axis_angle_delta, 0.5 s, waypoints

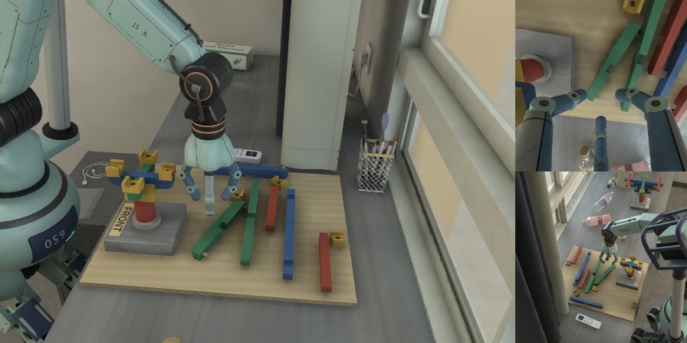R 430 51 925, 0 0 -100, 100 -3 0, 49, tips 0 -32 147, 28 16 147, -28 16 147. Base. Camera 801 -591 1466, -33 77 -54, 91 41 3

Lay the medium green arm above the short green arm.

position: 0.2 0.2 -9.8; rotation: -0.17 -0.83 -0.54 0.9; gripper: 4.9; thumb: 0.0 -0.1 0.0; index: 0.0 0.0 0.0; middle: 0.0 0.0 0.0
